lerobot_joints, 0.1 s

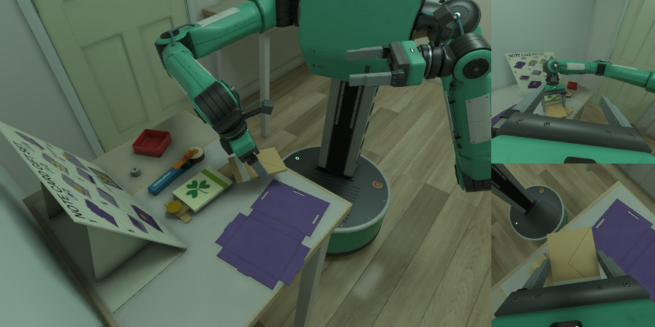R joints 82 29 -81 86 -73 91 -79, 589 -72 68, -31 28 -91, 69 73 -1, 92. L joints 35 28 -7 137 -97 70 -5, 461 92 297, 33 -94 -13, -94 -33 -3, 110. Torso joints 518. Base. Camera 1088 213 598, -61 -39 -68, -50 86 -5
{"right_j1.pos": 82.2, "right_j2.pos": 28.8, "right_j3.pos": -81.0, "right_j4.pos": 85.8, "right_j5.pos": -72.9, "right_j6.pos": 90.7, "right_j7.pos": -79.2, "right_grip.pos": 83, "left_j1.pos": 35.3, "left_j2.pos": 27.5, "left_j3.pos": -6.9, "left_j4.pos": 136.6, "left_j5.pos": -96.6, "left_j6.pos": 70.1, "left_j7.pos": -5.5, "left_grip.pos": 100, "t1.pos": 517.7, "forward.pos": 0.0, "left.pos": 0.0, "turn_left.pos": 0.0}

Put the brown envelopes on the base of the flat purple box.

{"right_j1.pos": 82.5, "right_j2.pos": 26.3, "right_j3.pos": -81.7, "right_j4.pos": 85.7, "right_j5.pos": -76.1, "right_j6.pos": 81.4, "right_j7.pos": -59.2, "right_grip.pos": 79, "left_j1.pos": 35.1, "left_j2.pos": 27.5, "left_j3.pos": -6.9, "left_j4.pos": 136.6, "left_j5.pos": -96.6, "left_j6.pos": 70.1, "left_j7.pos": -5.6, "left_grip.pos": 100, "t1.pos": 518.5, "forward.pos": -0.1, "left.pos": 0.0, "turn_left.pos": 0.0}
